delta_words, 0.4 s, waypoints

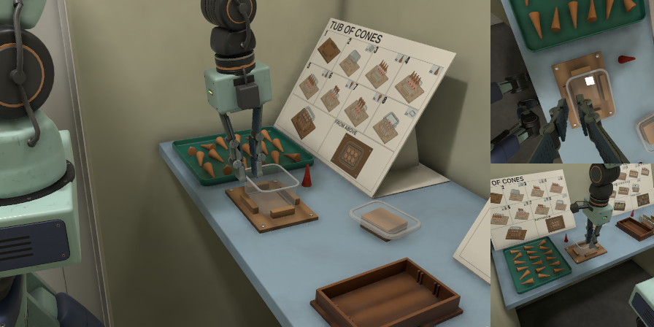R 5 392 832, 11 99 5, 92 -12 37, 18. Camera 476, 0 42 91, 100 0 0

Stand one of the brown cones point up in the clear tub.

R left 37 down 6 away 144 tipnear 9 cw 17 tipleft 5
